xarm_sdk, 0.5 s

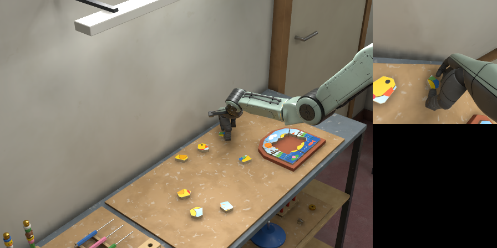R 749 -97 24, 0 0 -100, 77 -64 0, 26, tips 22 25 129, 22 88 131, 8 52 89, -13 48 80. Base. Camera -359 1302 1227, 58 -61 -54, -74 -68 -2
arm.set_servo_cartesian([748.6, -97.1, 24.3, -179.9, 0.0, 49.9])
arm.set_gripper_position(192)
arm.move_thumb(22.1, 24.6, 129.0)
arm.move_index(22.1, 87.6, 130.9)
arm.move_middle(8.1, 52.0, 89.0)
arm.move_ring(-13.0, 48.1, 79.8)
base.move(0.0, 0.0, 0.0)

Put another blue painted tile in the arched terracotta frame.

arm.set_servo_cartesian([748.5, -97.2, 19.6, -179.9, 0.0, 49.9])
arm.set_gripper_position(127)
arm.move_thumb(22.2, 28.5, 128.2)
arm.move_index(22.9, 80.4, 130.2)
arm.move_middle(8.1, 52.0, 89.1)
arm.move_ring(-13.0, 48.1, 79.9)
